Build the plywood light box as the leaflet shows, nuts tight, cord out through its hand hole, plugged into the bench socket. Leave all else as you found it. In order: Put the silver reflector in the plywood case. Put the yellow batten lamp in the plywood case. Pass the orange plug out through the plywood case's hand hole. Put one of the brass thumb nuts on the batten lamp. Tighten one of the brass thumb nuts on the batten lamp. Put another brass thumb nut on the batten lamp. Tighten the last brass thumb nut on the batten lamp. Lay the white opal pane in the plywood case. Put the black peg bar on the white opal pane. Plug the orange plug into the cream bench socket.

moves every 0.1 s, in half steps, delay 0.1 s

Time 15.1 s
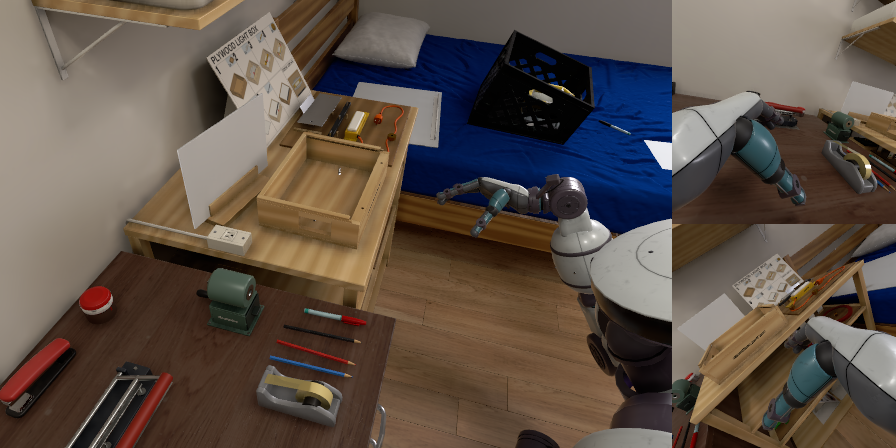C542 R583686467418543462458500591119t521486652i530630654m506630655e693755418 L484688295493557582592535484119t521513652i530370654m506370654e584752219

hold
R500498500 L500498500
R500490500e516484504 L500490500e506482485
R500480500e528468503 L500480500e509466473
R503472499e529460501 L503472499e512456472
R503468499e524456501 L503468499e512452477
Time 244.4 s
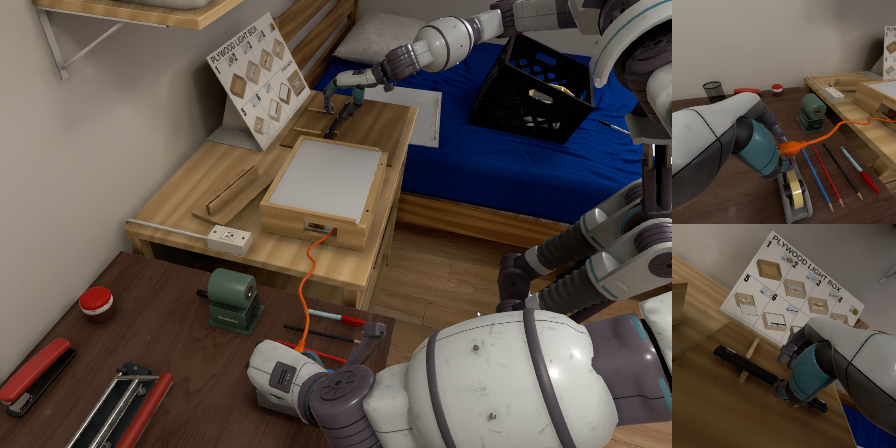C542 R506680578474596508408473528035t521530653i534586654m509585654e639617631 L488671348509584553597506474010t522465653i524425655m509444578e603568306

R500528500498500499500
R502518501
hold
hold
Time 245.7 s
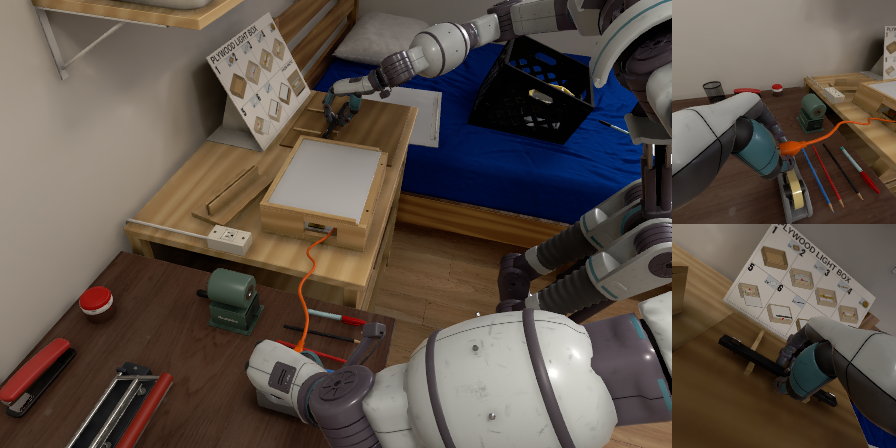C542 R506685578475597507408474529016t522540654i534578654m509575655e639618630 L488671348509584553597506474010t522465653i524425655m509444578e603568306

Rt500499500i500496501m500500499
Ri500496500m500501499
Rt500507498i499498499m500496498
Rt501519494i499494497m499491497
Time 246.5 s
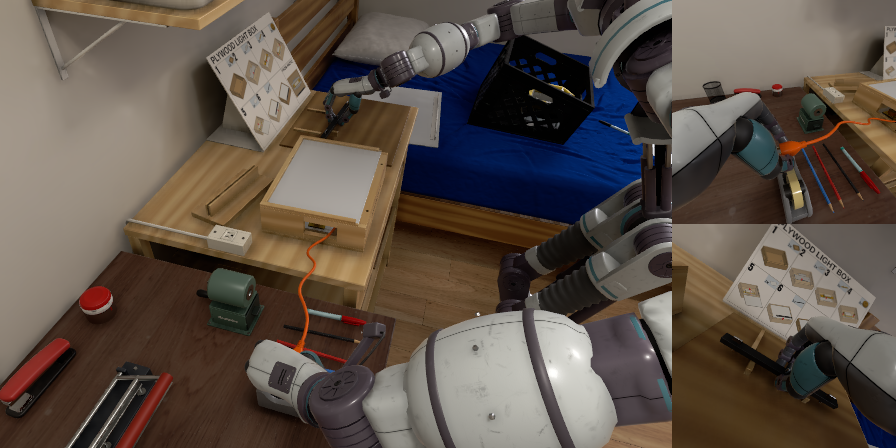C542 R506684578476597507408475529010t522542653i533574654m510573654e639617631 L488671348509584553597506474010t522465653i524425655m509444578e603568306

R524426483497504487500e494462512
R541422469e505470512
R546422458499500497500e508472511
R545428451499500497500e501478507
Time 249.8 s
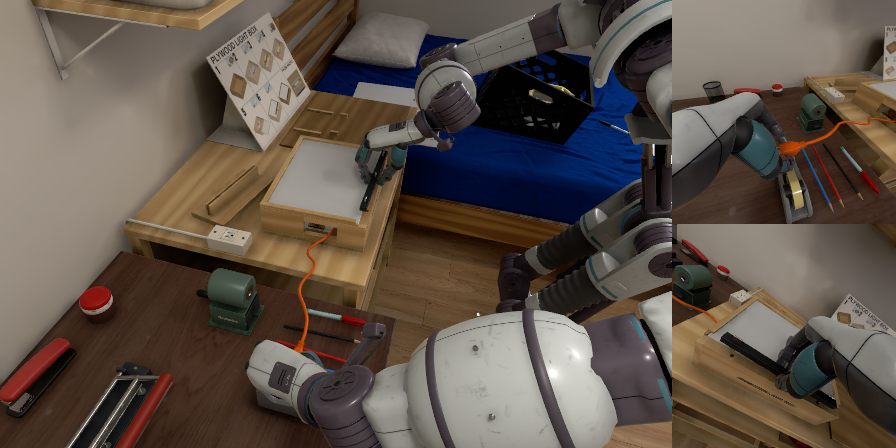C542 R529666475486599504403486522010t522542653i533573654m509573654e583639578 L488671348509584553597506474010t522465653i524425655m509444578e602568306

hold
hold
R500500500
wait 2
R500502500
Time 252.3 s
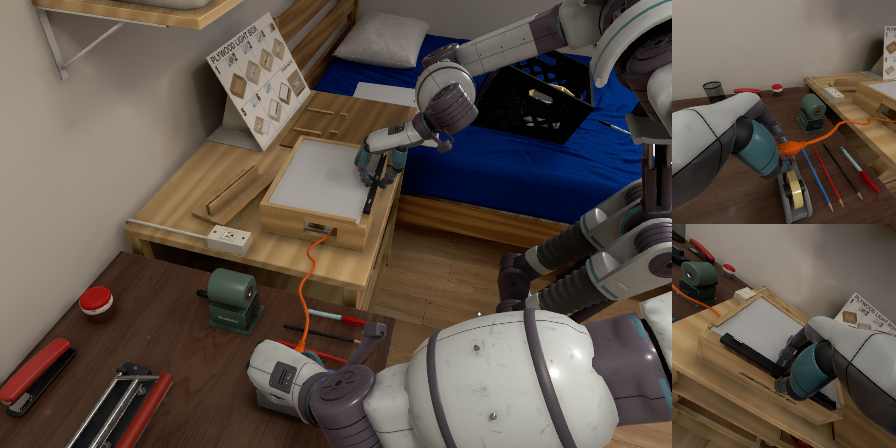C542 R530669475487599503403487520016t521538653i533574653m508574653e584640579 L488671348509584553597506474010t522465653i524425655m509444578e603568306

Rt500497500i501514502m501510502
R499508502i502513502m501508502
R497496501m501506502
R499484502501500498500i501507502e491488500
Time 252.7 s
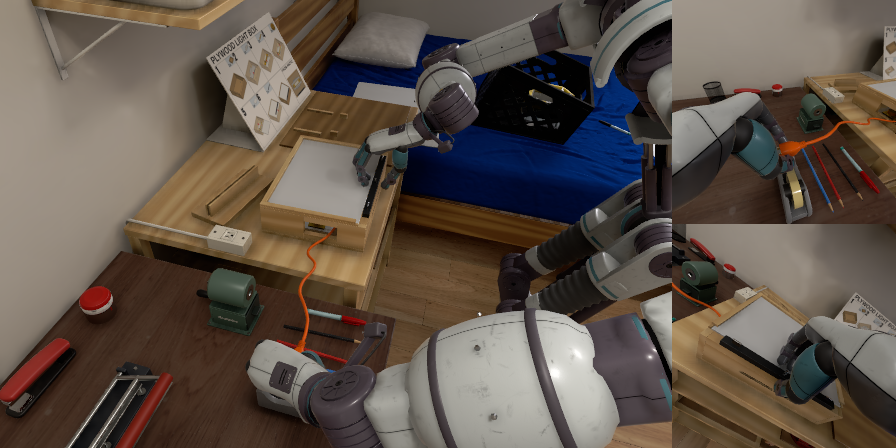C542 R530669475487599504403487520030t521534653i534587654m509583654e584640579 L488671348509584553597506474010t522465653i524425655m509444578e603568306

R507480499500500504500i500498501m500500501e491488500
R517482497502502510500i499493500m500496499e496496498 Lt501477493
R527492496503504517500i499491499m500495499e501506494
R530498495502506519500e504508493
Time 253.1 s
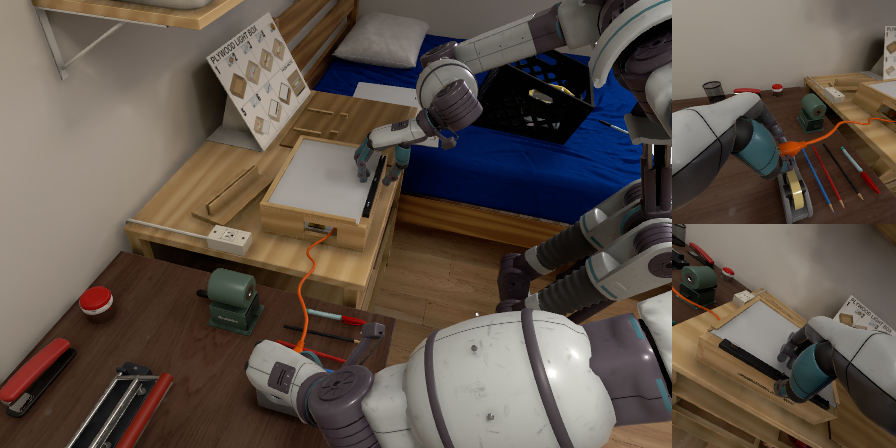C542 R532665475483598505404482521030t521534653i534586655m509584655e583638579 L488671348509584553596506474010t521465653i524425655m509444578e603568306

R521510498503504513500e505512494
R507514499e505508498
R503520499e504508500
R501514498500500500500
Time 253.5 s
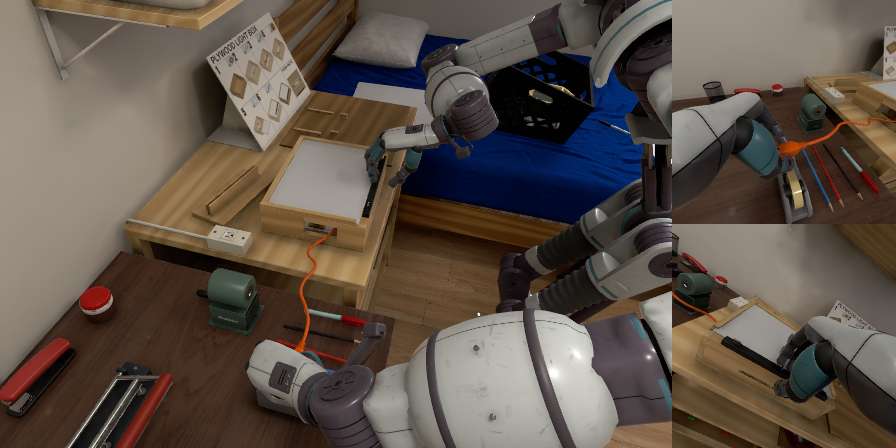C542 R535667474475597506406474522027t521534653i533582655m509581654e584640578 L488671348509584553597506474010t521465653i524425655m509444578e603568306

R503484499
R501456498t501498500i500502500m500503501
R489440495496502500500t501495500i500506500m500506500e479480489
R474440489492506503500i500505500e476480485
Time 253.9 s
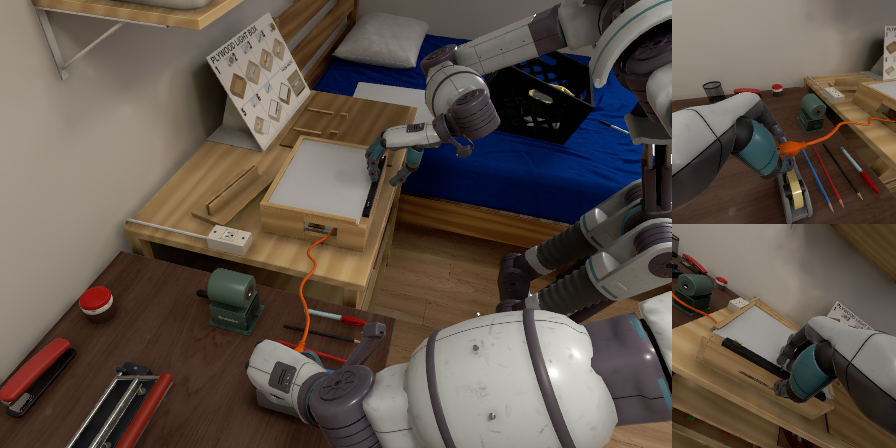C542 R535661474475597506406474523029t521533653i533583655m509583655e582638577 L488671348509584553597506474010t521465653i524425655m509444578e603568306

R449446485487508504500t500496500e478486482
R433452481482510504500e481492479
R425452480481512506500e481492475
R423450479480512508500e481492472
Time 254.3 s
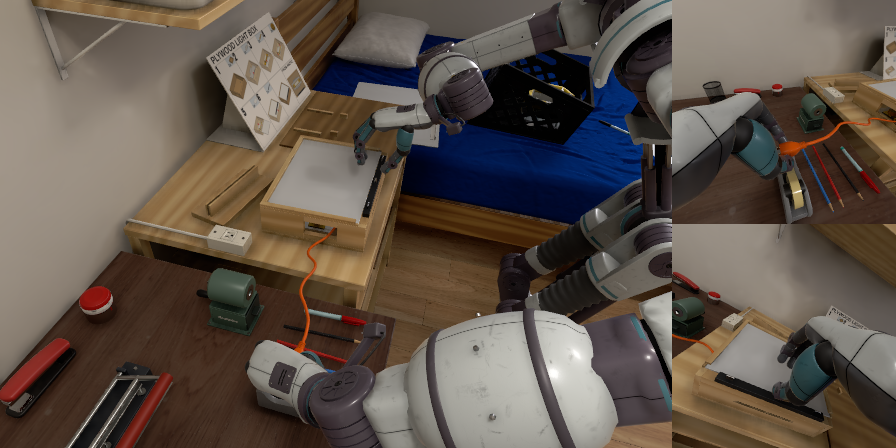C542 R523650470472596497409475531038t521529653i533587655m509587654e577636572 L488671348509584553597506474010t521465653i524425655m509444578e603568306

R425452480480512508500e481492472
R432458479483510507500e481494475
R459472488488506505500
hold
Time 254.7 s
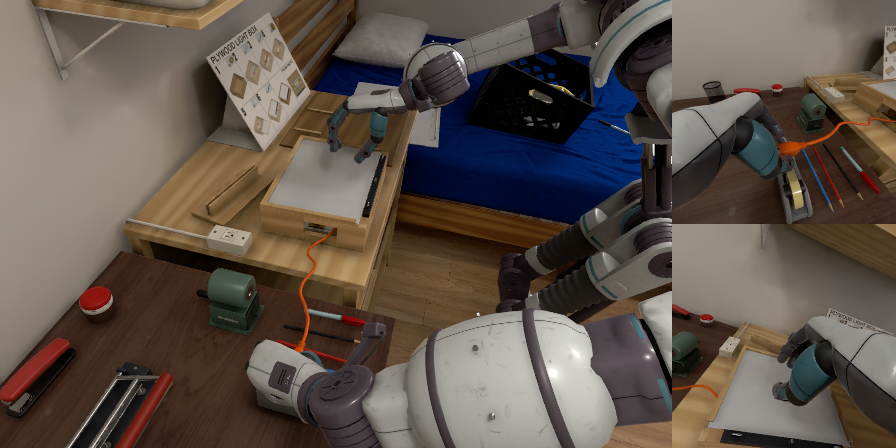C542 R508640466468594488413476542038t521529653i533587655m509587654e574634567 L488671348509584553597506474010t521465653i524425655m509444578e603568306

hold
hold
hold
R498502499
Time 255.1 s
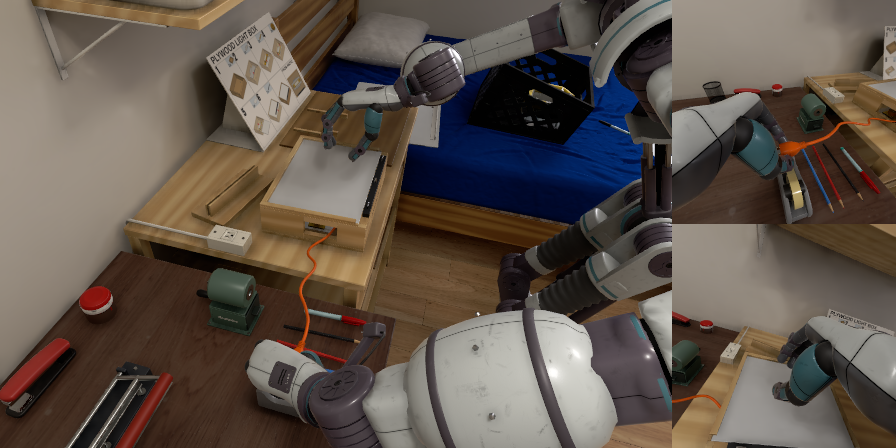C542 R508640466467593486413475542038t521529653i533587655m509587654e574635567 L488671348509584553597506474010t521465653i524425655m509444578e603568306

hold
R500500500
hold
hold
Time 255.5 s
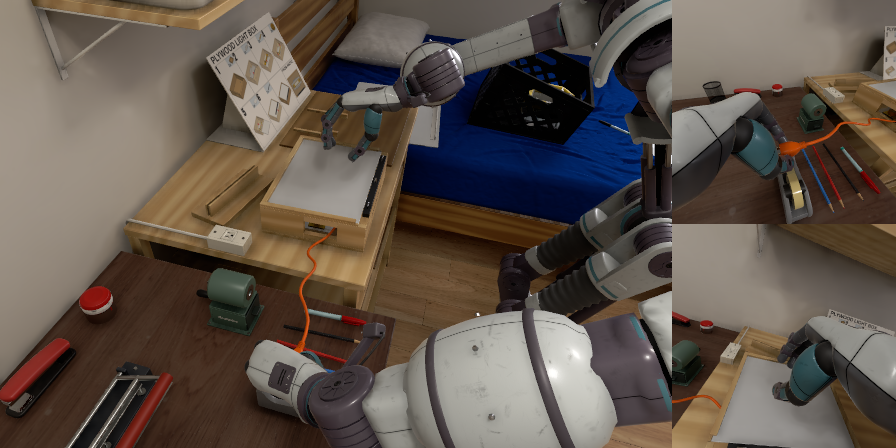C542 R508640465467593487413475542038t521529653i533587655m509587654e574635567 L488671348509584553597506474010t521465653i524425655m509444578e602568306

hold
Rt500496501i500506502m499496498
Rt500484502i497519503m498481486
Rt500473501i495532501m498470465
Rt501468499i493532497m500472452
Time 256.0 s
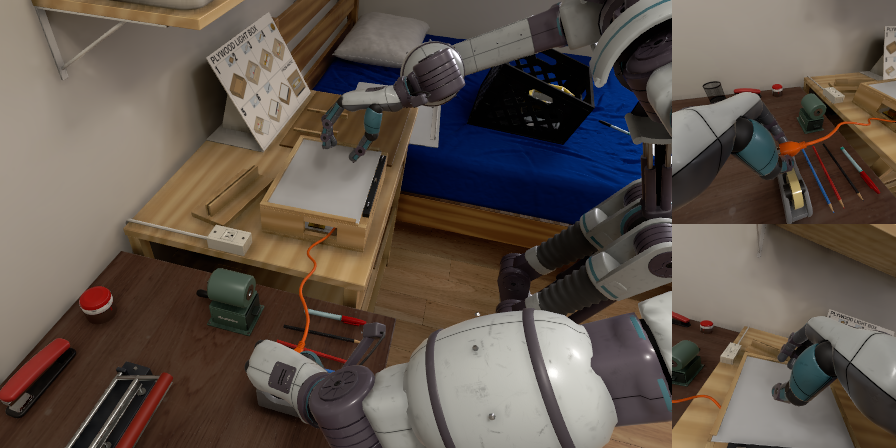C542 R508640465467593487413475542047t521520655i532599657m508575646e574635567 L488671348509584553597506474010t521465653i524425655m509444578e602568306

Rt500471496i493524495m501488457
Rt500482497i493512496m501497478
Rm501498491
Rm500499494
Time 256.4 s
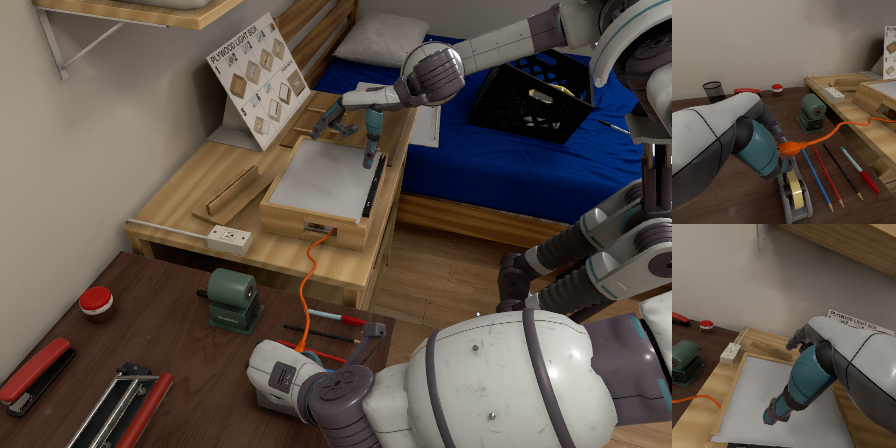C542 R508640465467593487413475542084t521487652i523628653m508555598e574635567 L488671348509584553597506474010t521465653i524425655m509444578e602568306

Ri499501500
R498498499499496502500t500502501i499491502 L493494510501504498500
R487494498497484510500t500505501i499486502 L469480538507514495500
R479492496494474515500t500509501i500484501 L447468565512522490500
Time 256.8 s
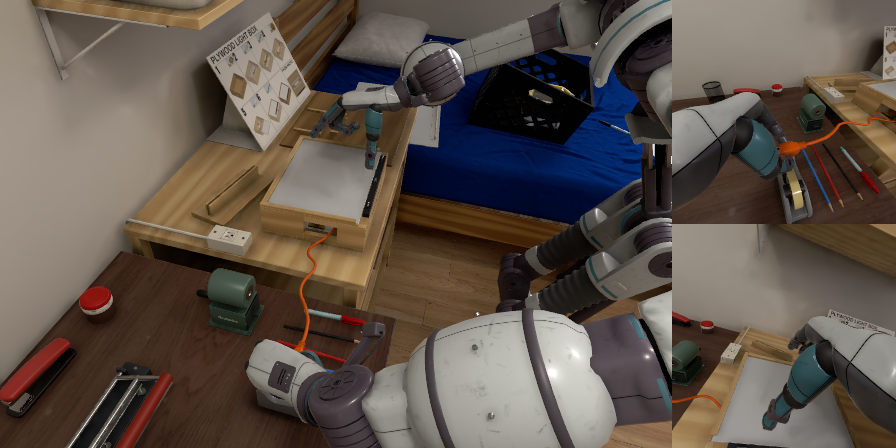C542 R507640465466593485412474540082t521487652i521624654m508555593e575634569 L487670350511584553596505472010t521465653i524425655m509444578e600570307

R475490496491470518500t500511501i500488500 L438464578513526488500
R474490498490468520500t500512501i500490500e530494560 L436462577513528488500t504477493i504522492
R477488497490468520500i500490500e530490560 L438462576514528489500
R478488495490468520500t500504498i500489500e533492555 L440462577514528489500
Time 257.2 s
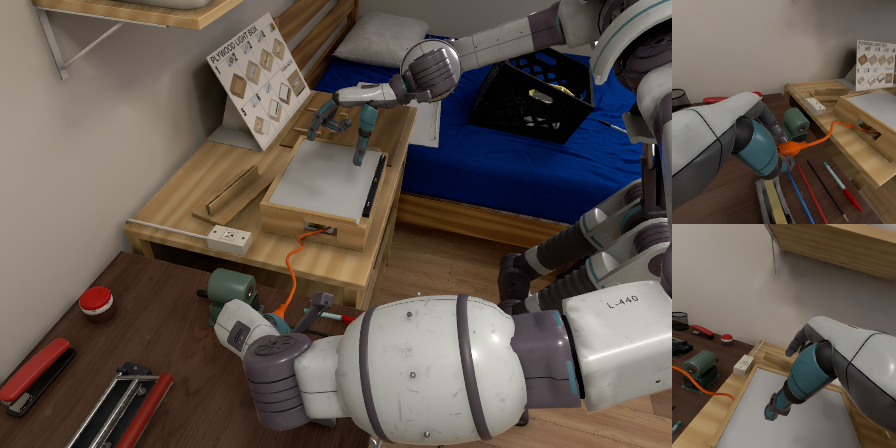C542 R502638464459587473409464522060t522501654i521608655m508555593e580633581 L474662366528577557589501454010t521465653i524425655m509444578e584585313

R478488495488468519500t500506499i500489500 L442464578513528488500
R475490496489468517500t500508499i500489500 L446468578513526488500
R474490498489468517500t500510500i501489500 L459474580512526490500e417536565
R475488496490466520500t500511500i501495500 L472478580511524492500e427524559
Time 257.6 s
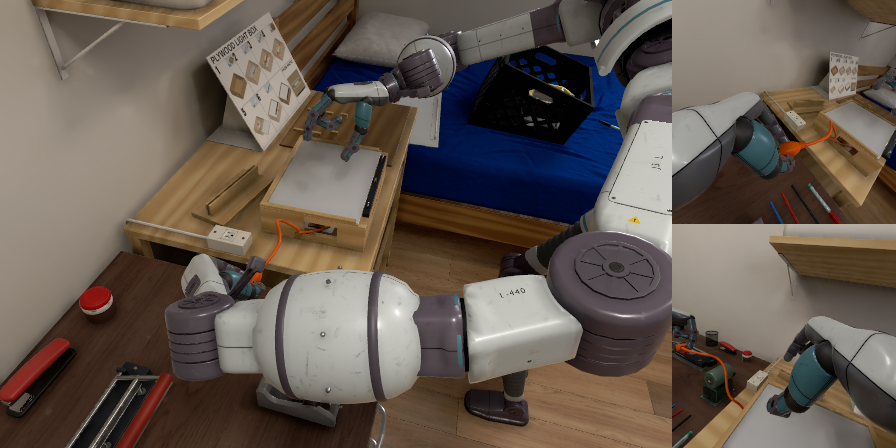C542 R497635462456580458411454504046t522508653i521594655m508554593e586631589 L464654383546568557578500438010t521465653i524425655m509444578e565596327

R478488495490466520500t500512500i501495500 L487482574509520491500
R475490496490468520500t500512500i500497500 L499488567506516492500
R473488495488468519500t500511500e511484523 L507492564505514494500
R476488494488468519500t500500501e503478520 L512496569505516494500
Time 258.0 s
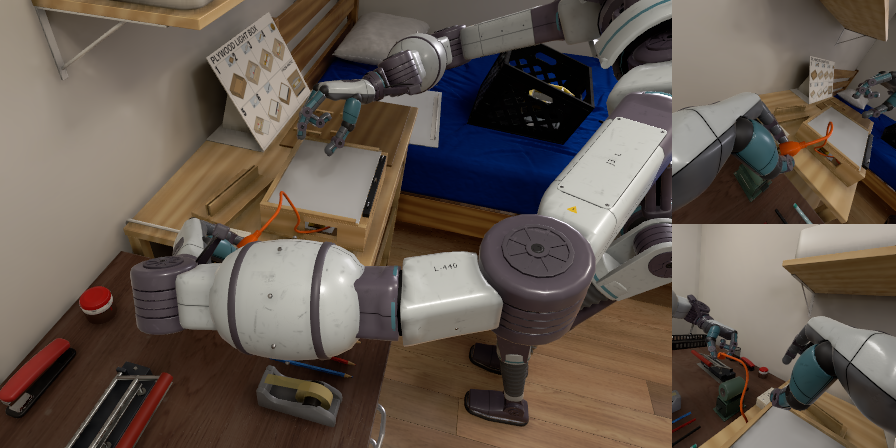C542 R491632460458571444420442487029t521522653i523589655m508554593e589628595 L462650398557562554569499427010t521465653i524425655m509444578e556599335

R475488496490468520500t500507499i501489498m500500498e497476514 L515498571506516492500
R473494495491468518500t500499500i500499500m500500501e492478507 L517500572506516492500
R474494493491468518500t500504500m500500501e485476499 L518498570506514492500
R478496491491470518500t500507499i500497500m501500500 L518498570506514492500
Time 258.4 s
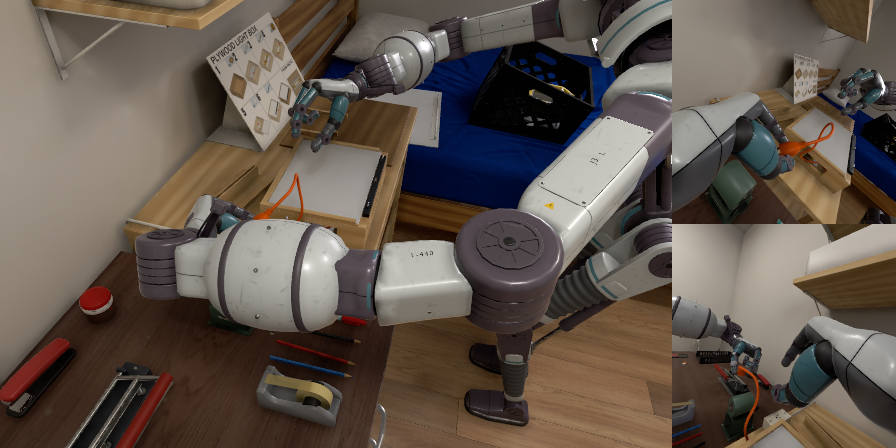C542 R486630458463562430433431474022t521526653i523584654m508554592e587622597 L466649413566557549560499420010t521465653i524425655m509444578e551602341

R480500487493474514500t500500501i500502500m500500499 L520498571505516494500
R479504485494482508500t500501500m500500501 L517498563505514494500
R481506479495490504500m500500501 L509498536
R485510477
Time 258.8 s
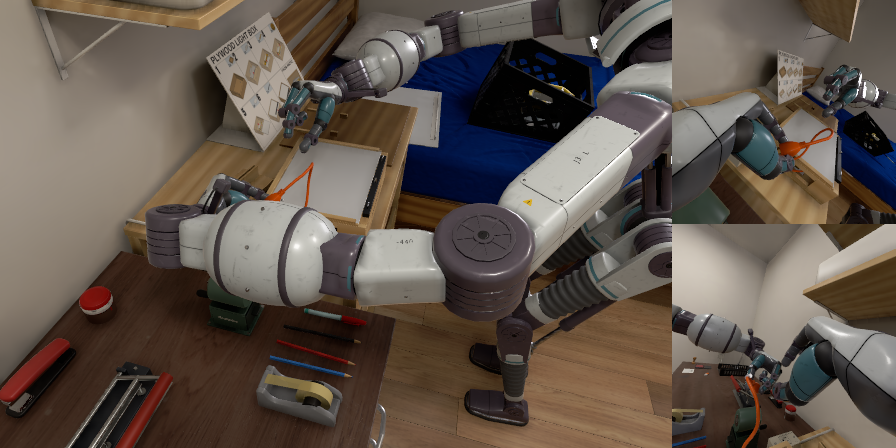C542 R482630455470555422444424467022t521528653i523586654m509554593e582620593 L470649427574551544551500414010t521465653i524425655m509444578e547605347

R487514473
R489518469
R490520472
R490520472
